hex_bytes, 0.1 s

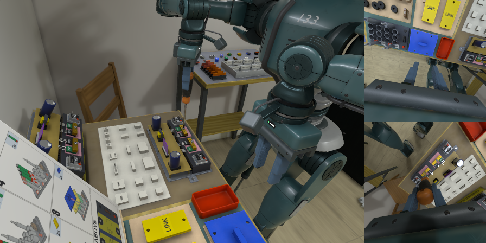R 35 313 671, -1 100 1, -23 1 -97, 32. L 178 318 328, 0 100 0, -35 0 94, 34. Base. Camera 534, 4 56 83, 100 -6 0

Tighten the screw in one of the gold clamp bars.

7FE7FF7F380D7F45ECD1E800800800800800800AFC800800800
